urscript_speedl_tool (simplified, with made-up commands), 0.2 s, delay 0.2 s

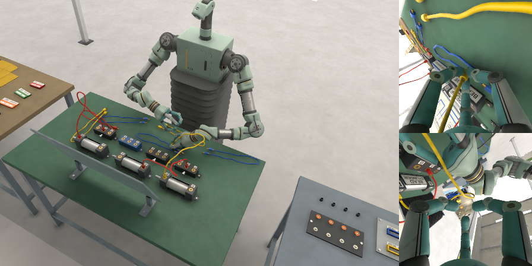R -54 1027 1051, 80 34 -49, 52 -81 27, 28, tips 0 -22 133, 19 11 132, -19 11 132. L -85 1204 1079, -74 65 19, 67 74 4, 9, tips 0 10 145, 10 -6 146, -15 -8 146. Base. Camera 1234, 4 71 70, 100 -6 0

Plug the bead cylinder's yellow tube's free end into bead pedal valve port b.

right: speedl(in_tool([-0.015, 0.020, -0.227, 0.06, 0.00, 0.05]), a=5)
right: rq_move(205)
right: set_thumb([0.000, 0.000, 0.000])
right: set_index([0.000, 0.000, 0.000])
right: set_middle([0.000, 0.000, 0.000])
left: speedl(in_tool([0.000, -0.007, -0.003, 0.00, 0.00, 0.00]), a=5)
left: rq_move(242)
left: set_thumb([0.000, 0.005, 0.005])
left: set_index([-0.005, -0.006, 0.000])
left: set_middle([0.005, 0.000, 0.000])
set_base([0.000, 0.000, 0.00])
